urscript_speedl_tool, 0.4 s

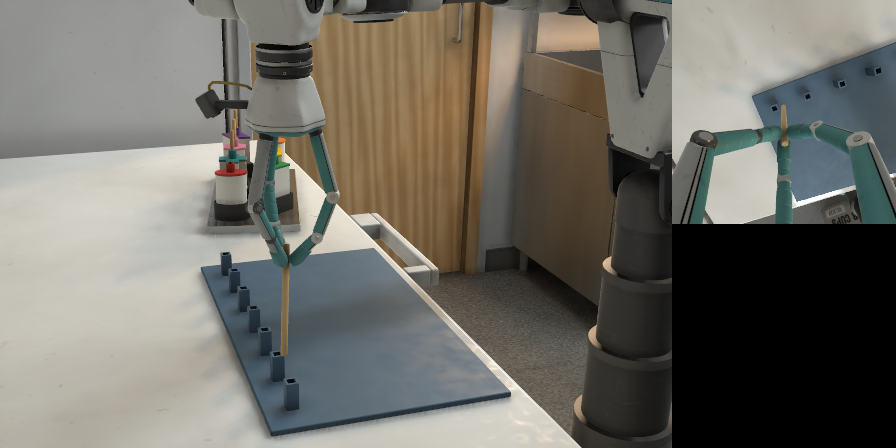R -54 371 924, 0 100 0, 55 0 84, 5, tips 0 -9 200, 8 5 200, -7 4 200. Base. Camera 1425, 0 34 94, 100 0 0

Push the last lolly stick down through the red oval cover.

speedl(in_tool([0.167, 0.165, -0.042, 0.00, 0.00, 0.00]), a=5)
rq_move(255)
set_thumb([0.000, 0.000, 0.000])
set_index([0.000, 0.000, 0.000])
set_middle([0.000, 0.000, 0.000])
set_base([0.000, 0.000, 0.000])
